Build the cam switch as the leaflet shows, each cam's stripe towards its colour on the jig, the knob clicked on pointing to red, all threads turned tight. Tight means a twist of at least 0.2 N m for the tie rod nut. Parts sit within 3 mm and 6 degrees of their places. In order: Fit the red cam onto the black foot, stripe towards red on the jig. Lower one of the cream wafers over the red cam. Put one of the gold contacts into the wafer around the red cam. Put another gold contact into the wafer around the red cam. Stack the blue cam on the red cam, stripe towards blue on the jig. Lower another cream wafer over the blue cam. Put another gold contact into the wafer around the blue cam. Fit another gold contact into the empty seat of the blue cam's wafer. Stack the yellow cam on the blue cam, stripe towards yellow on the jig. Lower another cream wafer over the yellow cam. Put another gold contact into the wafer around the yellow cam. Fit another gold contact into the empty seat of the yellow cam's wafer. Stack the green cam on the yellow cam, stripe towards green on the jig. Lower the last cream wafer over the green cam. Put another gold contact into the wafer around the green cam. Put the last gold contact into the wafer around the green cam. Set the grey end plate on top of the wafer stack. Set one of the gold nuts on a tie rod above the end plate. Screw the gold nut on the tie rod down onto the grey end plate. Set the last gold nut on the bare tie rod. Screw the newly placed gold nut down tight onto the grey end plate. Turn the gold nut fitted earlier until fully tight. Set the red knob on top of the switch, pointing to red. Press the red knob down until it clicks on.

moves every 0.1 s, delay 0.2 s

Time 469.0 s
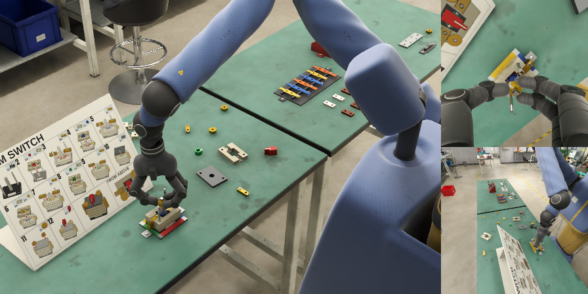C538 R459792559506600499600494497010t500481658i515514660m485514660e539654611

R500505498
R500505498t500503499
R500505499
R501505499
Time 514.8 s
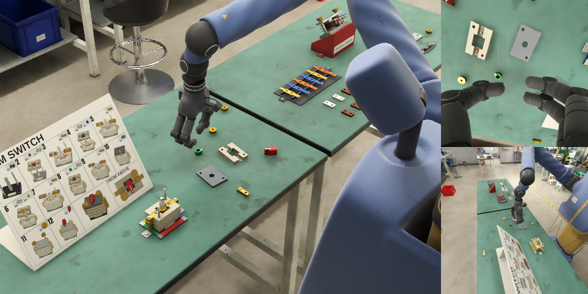C538 R480782621498600506438504421031t500472658i515526660m485526660e580661647

R503509516499550501500e502522513
R502516514498549501500e501527515
R502527511498548501500e501532517
R502534509498546501500e499533515
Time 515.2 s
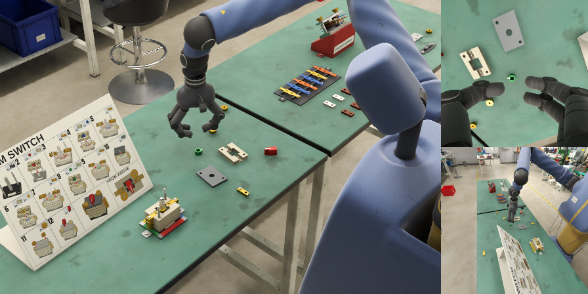C538 R481785629500600504401501484031t500472658i515526660m485526660e582668652

R501535506499538501500e497521508
R501531504499528501500e498513505
R500521501499516501500e498511504
R501513500500507501500
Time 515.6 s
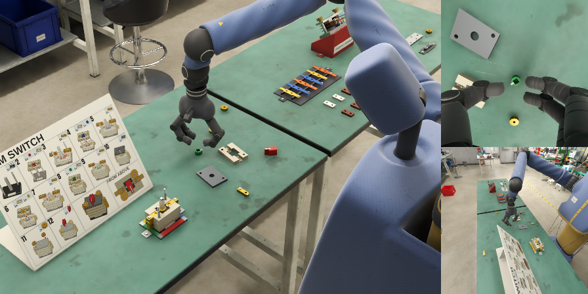C538 R482799633501600501411500545031t500472658i515526660m485526660e582679657

R501505499500502500500
hold
hold
R499502499501507501500
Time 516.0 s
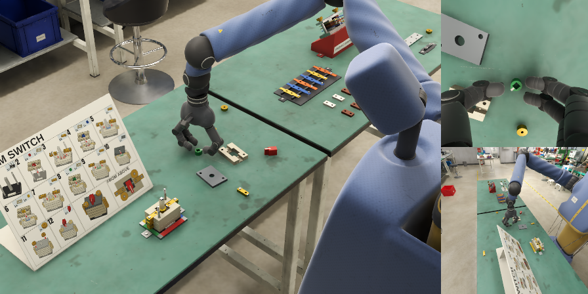C538 R482805634500600500416500554031t500472658i515526660m485526660e581682659

R499507500501513501500
R500509500500510500500
R500507499500503500500
R500503498
